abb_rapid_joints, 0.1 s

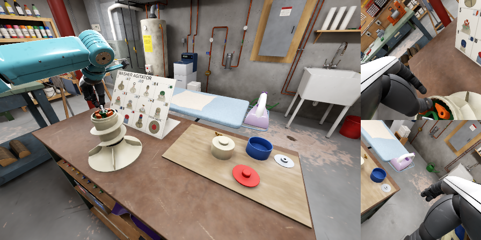R joints 153 65 -76 97 100 -115 35, 397 -368 421, 0 0 -100, 100 0 0, 96, tips 15 -12 123, 21 106 124, 4 106 125. L joints 138 55 -114 87 73 -108 102, 547 469 216, 0 0 -100, -14 -99 0, 3, tips 15 -33 124, 16 -60 125, 6 -43 74. Torso joints 206. Base. Head 18 32. Camera 197 27 441, 81 26 -53, 31 -95 0
T_ROB_R: MoveAbsJ [153.2,65.1,-75.8,97.1,99.7,-115.2,34.8], vmax, fine, tool0;
T_ROB_R: g_MoveTo 96.0;
T_ROB_R: Set_thumb [15.0,-12.0,123.1];
T_ROB_R: Set_index [21.2,105.6,124.3];
T_ROB_R: Set_middle [4.0,106.3,125.3];
T_ROB_L: MoveAbsJ [138.4,55.4,-113.9,86.6,72.5,-108.0,101.6], vmax, fine, tool0;
T_ROB_L: g_MoveTo 3.5;
T_ROB_L: Set_thumb [14.9,-33.3,124.2];
T_ROB_L: Set_index [15.7,-60.3,125.0];
T_ROB_L: Set_middle [6.4,-43.3,73.9];
Set_torso [205.7];
Set_base [0.0,0.0,0.0];
Set_head [18.1,31.8];

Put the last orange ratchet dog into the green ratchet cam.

T_ROB_R: MoveAbsJ [153.2,65.2,-75.8,97.1,99.7,-115.3,34.7], vmax, fine, tool0;
T_ROB_L: MoveAbsJ [137.9,55.7,-114.0,87.3,72.4,-107.7,102.3], vmax, fine, tool0;
T_ROB_L: g_MoveTo 4.1;
T_ROB_L: Set_thumb [15.4,-32.8,124.4];
T_ROB_L: Set_index [15.6,-60.6,125.0];
T_ROB_L: Set_middle [6.4,-43.2,74.0];
